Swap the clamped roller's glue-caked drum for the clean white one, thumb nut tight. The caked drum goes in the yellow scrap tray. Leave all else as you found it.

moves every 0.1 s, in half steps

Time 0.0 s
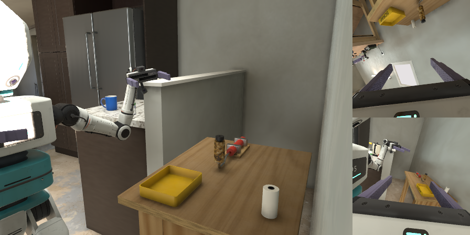C513 R399547403572507569569485429128e318610353 L476524505543507410590484541128e426591561

hold
R500496500 L500496500
R500484500e500484500 L500484500e500484500
R500470500e498468502 L500468500e500468500
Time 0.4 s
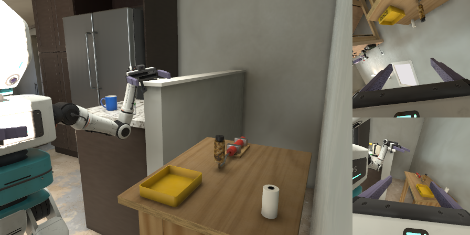C513 R399544404572507569569485429128e318608353 L476522505543507410590484541128e426590561

R500456500e500456500 L500456500e500456500
R500448500e505450494 L500450500e502450502
R500450500e505452494 L500450500e502450502
R500456500e502456498 L500454500e502456502
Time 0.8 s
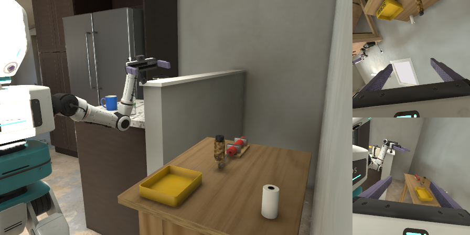C513 R399534404572507569569485429128e319598352 L476511505542507410590484541128e426579562

R500460500e500460500 L500458500e500460500
R500462500e498462502 L500462500e500462498
R500460500e500460502 L500462500e500462498
R500458500e500458500 L500460500e500460500
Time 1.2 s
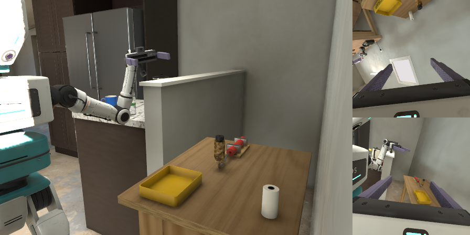C513 R399525404572507569569485429128e319589352 L476502506543507410590484541128e427570561

R500460500e500460500 L500460500e498460500
R500470500e493468507 L500470500e496468498
R500484500e493482509 L500484500e496484496
hold
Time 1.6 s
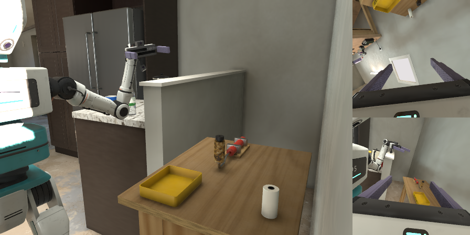C513 R399519404572507569569485429128e318582353 L476497506543507410590484541128e426564561

hold
hold
hold
R500500500
L500500500 B505500500
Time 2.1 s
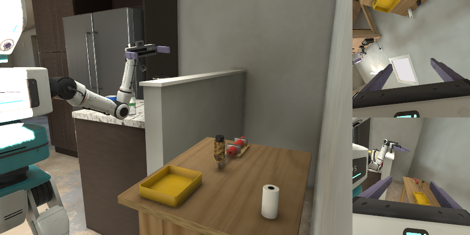C513 R399519404572507569569485429128e318582353 L476497506543507410590484541128e426564561

B516500500
B531500500
B544500500
B553500500
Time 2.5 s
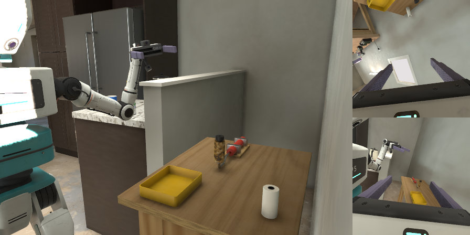C513 R409519397572507569569485429128e327582346 L486497499543507410590484541128e436564554

B558500499
B560500499
B557500500
B550500500
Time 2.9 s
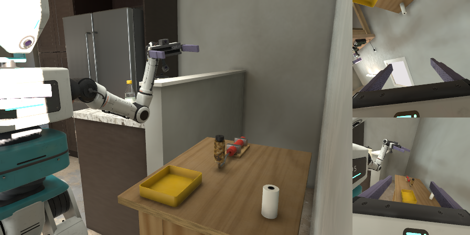C513 R430520381572507569569485429128e348582331 L507497483542507410590484541128e456564538

B539500500
B526500500
B512500500
B503500507
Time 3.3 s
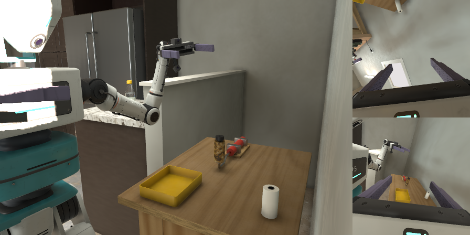C513 R440520373572507569569485429128e358582323 L517497475542507410590484541128e466564531

B502500521
B506500538
L502502502 B510500552
B512501561
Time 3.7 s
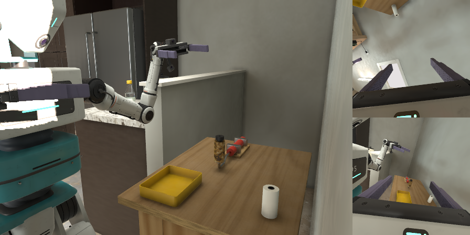C513 R447520379565507576576485437128e371582320 L513497488552507415585484550128e458564538

R502500502 B513501566
B513501565
B512500560
B510500549
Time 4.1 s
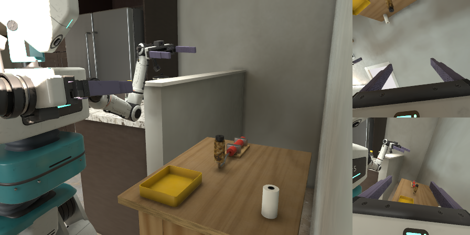C513 R461520390551507586586485451128e399582319 L506497509565507425575484564128e441564549

B507500535
R498500498 B503500518
L500498498
L500498496
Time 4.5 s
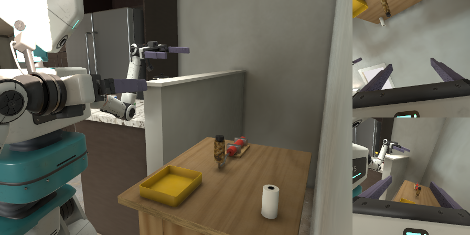C513 R466520396543507590590485459128e408582320 L501497519572507431569484570128e435564552

hold
R500500500
hold
hold
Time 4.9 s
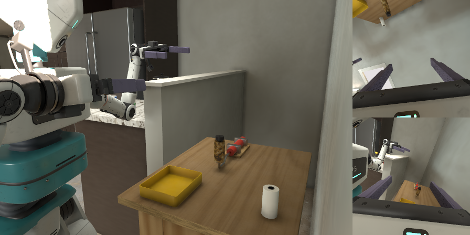C513 R466519396543507590590485458128e407582319 L501497518572507431569484570128e435564552

R504500502500500502496 L502502496502500500496
R519502512501504510500 L510516483512500505500
R538502522504508520489 L521534466523502508488
R553506531505510531500 L531552449537504514500
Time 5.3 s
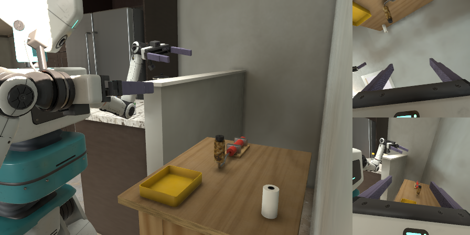C513 R470520398545509589589492456128e410580319 L504500514571515431570480568122e435562553

R565508540503512536482 L540566437544506518486
R570514547500516538500 L541570431548508521500
R573520553498518538490 L540572433550510521492
R575530559493518535500e577454533 L538572435550512521500
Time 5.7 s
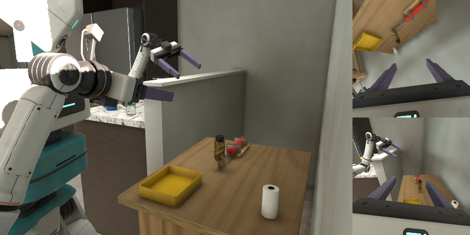C513 R485523408549522584583517447100e424571320 L512515500562549439578469555100e435546558

R574540565487518533490e580454546 L538572437550514521492
R572548569481520526500e574454551 L536570439548516523500
R566556568476522520491e567454557 L534568441546516524492
R558564568471522511500 L531566443544518524500
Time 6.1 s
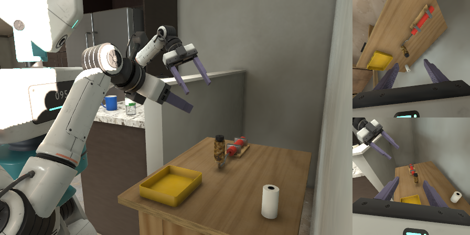C513 R502535425555546570568524431081e440561331 L521533485542581459590468530084e441517557

R552570565468522503492 L531566445544520526492e565370428
R545570560466524495500 L531564447542522528500
R537568556469522489494 L529562446539522530492
R527564555477514490500 L527560448537524530500
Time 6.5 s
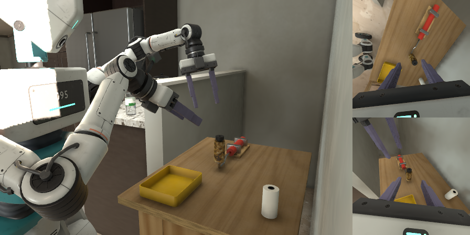C513 R511550438567557548557504418067e449555344 L527547474517597483599484506068e457492538

R519562552488508495497 L527562448535524529492
R512550543 L529560446526518523500
R507534531 L529556448517510516496
R502516516 L524546458507504507500
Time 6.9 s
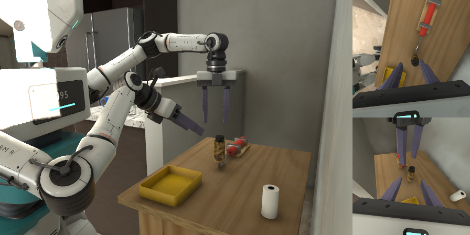C513 R514559446568558545555500416064e451557352 L533560463499600500600501493056e474489512

L519532470e527524474
L509516485e512518497
R500500500498500500500 Le504508504
hold
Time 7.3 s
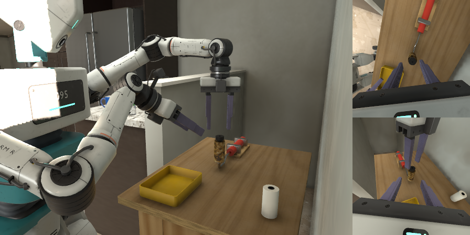C513 R514559446568558544555500416064e451558353 L535563460500600500600500493056e478492508

hold
L504514498500500500495
L506526499500500500489
L506532499
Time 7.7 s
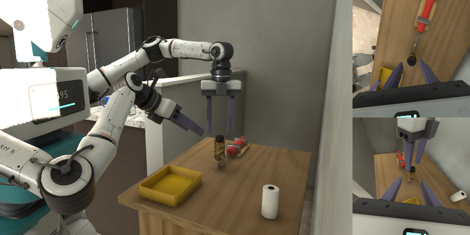C513 R514559446568558544555500416064e451557353 L536567460500600500600501493056e478493508

L504530500500500500483
L502524500
L502518500
L500512500
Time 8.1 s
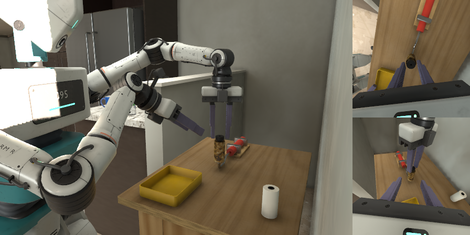C513 R514559446568558544555500416064e451557353 L537571460499600500600501493039e479495508

L500508500500500498461
hold
L502500500500494500500
L502500500500456500500
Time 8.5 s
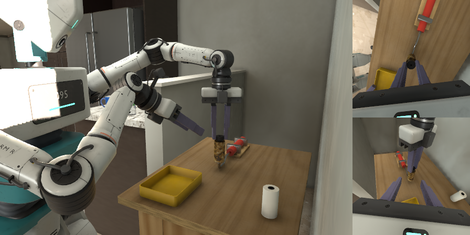C513 R514559446568558544555500416064e451557353 L536572460499600500600501498029e479495508

L502500500500414498500e498498500
L502500500500394500500e500504502
R500500500 L500500500500390500500e500502502
L500500500500390498500e500498502
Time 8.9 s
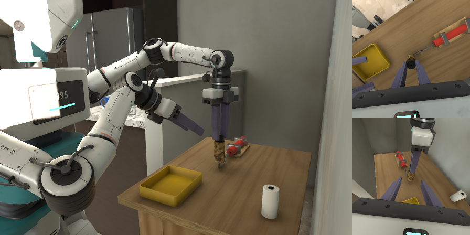C513 R514559446568558544555500416064e451557353 L536572460500600500572500569029e479495508

L500500500500390500500e500500500
L500500500500392500500e500500500
L500500500500392500500e500500500
L500500500500392500500e500500500
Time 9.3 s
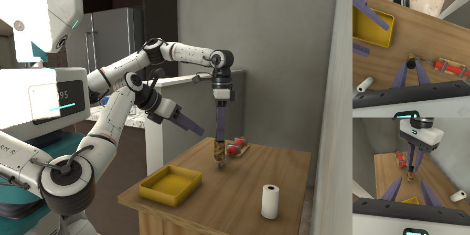C513 R514559446568558544555500416064e451557353 L536572460500600500499500600029e479495508

L500500498500392500500e502500498
L500500498500390500500e500500500
L500500498500390500500e500498498
L500500498500392500500e500498498
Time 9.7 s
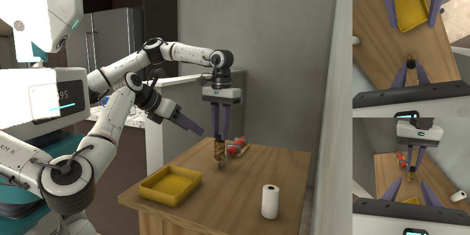C513 R514559446568558544555500416064e451557353 L536572460500600500426500568029e479495508

L500500498500392500500e502502500
L500500498500392500500e502502498
L500500498500392500500e500500498
L500500498500392500500e502500498
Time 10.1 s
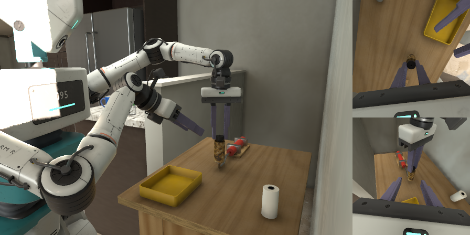C513 R514559446568558544555500416064e451557353 L536572460500600500400500503029e479495508

L500500498500396500510e502500498
L502500498500424500500
L502500498500458500500
L502500498500482500500e502504500
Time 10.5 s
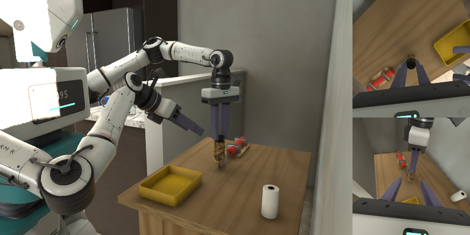C513 R514559446568558544555500416064e451557353 L536572460500600500415500448038e479494508

hold
hold
hold
hold
hold
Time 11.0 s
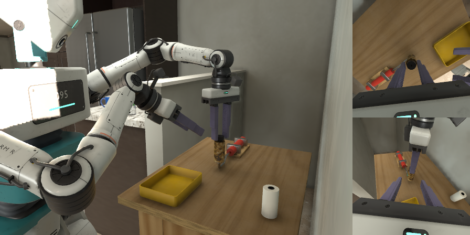C513 R514559446568558544555500416064e451557353 L537572460500600500415500447039e479495508

L500500500500546500500
L500500500500590500500
L500500500500606500500e505516509
L500500500500608500500
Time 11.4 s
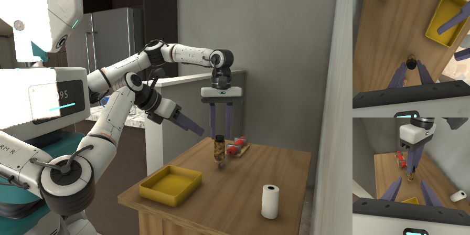C513 R514559446568558544555500416064e451557353 L537572460500600500400500507039e480497509

L500500502500610500500
L500500500500608500500e505516507
L500500498500608500500
L500502500500608500500
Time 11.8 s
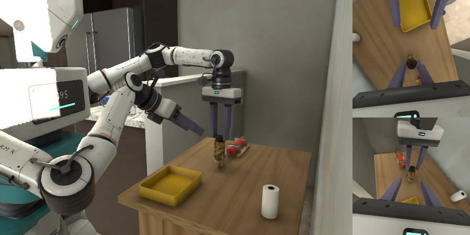C513 R514559446568558544555500416064e451557353 L536572460500600500430500571039e481500510

L500500500500608500500e503514506
L500500500500608500500
L500500500500608500500
L500500500500608500500
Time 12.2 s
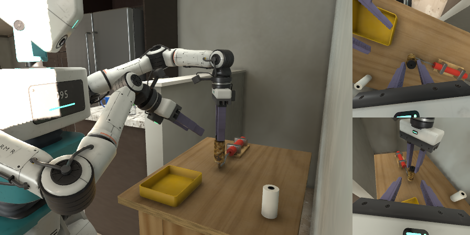C513 R514559446568558544555500416064e451557353 L536572460500600500514500599039e481502511

L500500500500608500500
L500500500500608500500
L500500500500610500500
L500500500500610500500e498494498
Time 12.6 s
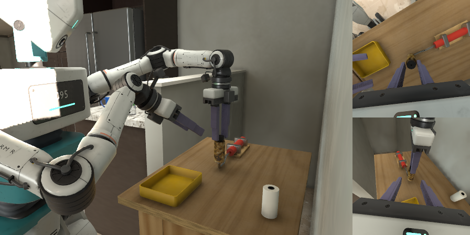C513 R514559446568558544555500416064e451557353 L536572460500600500582500558039e482503511

L500500500500608500500
L500500500500608500500
L500500500500608500500
L500500500500608500500
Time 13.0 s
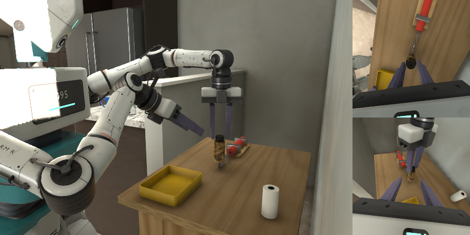C513 R514559446568558544555500416064e451557353 L536572460500600500598500480039e482503511

L500500500500608500500
L500500500500608500500
L500500500500608500500e498492496
L500500500500608500500
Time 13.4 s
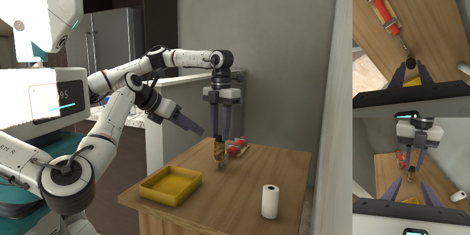C513 R514559446568558544555500416064e451557353 L536572460500600500561500421039e481503512

L500498500500608500500
L500500502502608500500e500498498
L500502500502608500500
L500500498500604500461
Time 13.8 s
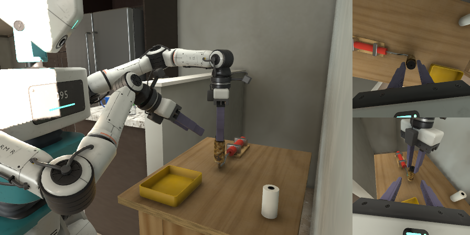C513 R514559446568558544555500416064e451557353 L536572460500600500475500403039e481502511

L500500500500576500500
L500500502500534500500
L500500500500472500500
L500500500500420500500
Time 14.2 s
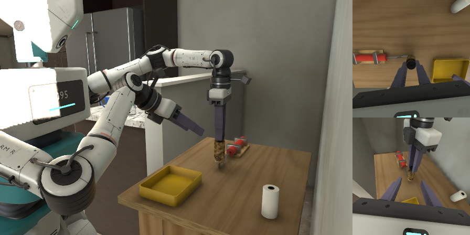C513 R514559446568558544555500416064e451557353 L536572460500600500470500405029e481503511

L500500500500396500500e498490496
L500500500500392500500
L500500498500392500500
L500500498500392500500e497490494
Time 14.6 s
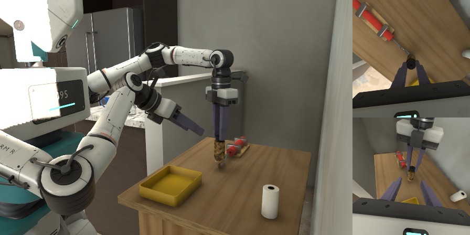C513 R514559446568558544555500416064e451557353 L536572460500600500548500412029e481500510

L500500498500392500500
L500500498500390500500
L500500498500390500500
R500500500 L500500498500392500500e497488494
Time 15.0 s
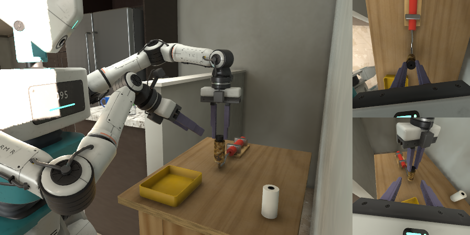C513 R514559446568558544555500416064e451557353 L536572460500600500594500466029e480497509

L500500498500392500500
L500500498500392500500e498492496
L502500498500392500500e500498498
L502500498500392500500e500502500
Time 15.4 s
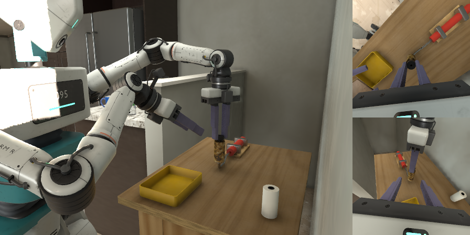C513 R514559446569558544555500416064e451557353 L536572460500600500585500553029e479495508

L502500498500392500500e500502500
L502500498500392500500e500500500
L502500498500392500500e500500500
L502500498500392498500e500500500
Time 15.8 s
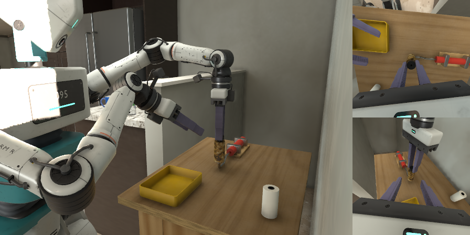C513 R514559446569558544555500416064e451557353 L536572460499600500529500596029e479495508

L502500498500392498500e500500500
L502500498500392500500e500502500
L502500498500390500500e500500500
L502500498500390498500e500500500
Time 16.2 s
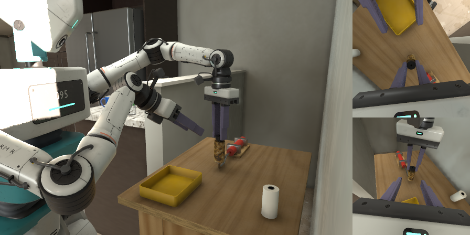C513 R514559446568558544555500416064e451557353 L536572460500600500450500587029e479495508

L502500500500392500500e500500500
L502500500500392500500e500500500
L502498500500392500500e500500500
L502498500500392500500e500502500
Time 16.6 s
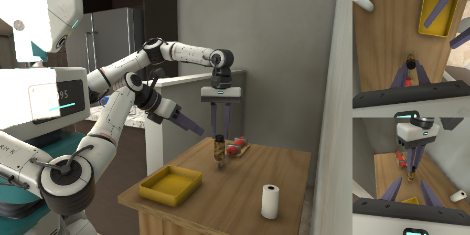C513 R514559446568558544555500416064e451557353 L536572460500600500401500514029e479495508

L502498500500392500500e500500500
L502498500500398500510e500500500
L500498500500426500500
L500500500500458500500e500498498
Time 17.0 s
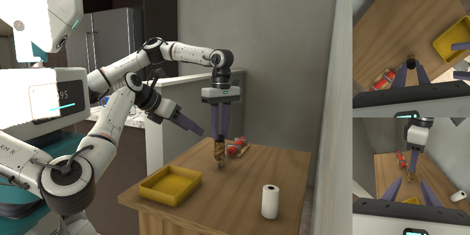C513 R514559446568558544555500416064e451557353 L536572460500600500411500455029e479495508

L500500500502482500500
L500500500502494500500
L500500500
hold
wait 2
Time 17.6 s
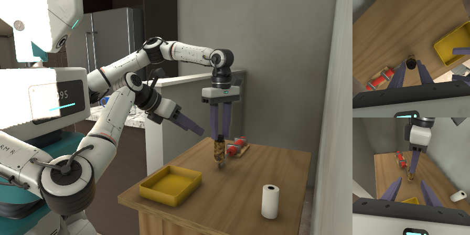C513 R514559446568558544555500416064e451557353 L536571460500600500415500447039e479495507

L500500500500546500500
L500500500500590500500e505518511
L500502500500606500500
L500502500500608500500
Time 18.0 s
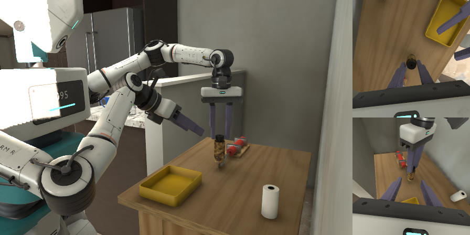C513 R514559446568558544555500416064e451558353 L537571460500600500400500498039e480497509

L500500500500608500500e505516509
L500500500500608500500
L500500500500608500500
L500500500500608500500e505514507
